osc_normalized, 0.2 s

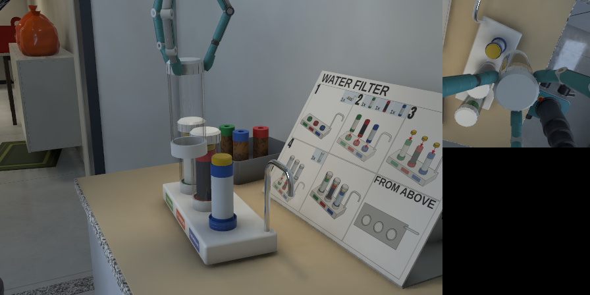R 433 -368 321, 0 0 -100, -99 10 0, 49, tips 0 -31 199, 26 16 199, -27 16 199. Base. Camera 235 -1075 409, 32 90 -29, 94 -34 -1

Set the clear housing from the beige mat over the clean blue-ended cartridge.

[0.164, 0.006, 0.069, 0.002, 0.010, 0.322, 0.61, 0.000, 0.000, 0.000, 0.000, 0.000, 0.000, 0.000, 0.000, 0.000, 0.000, 0.000, 0.000]
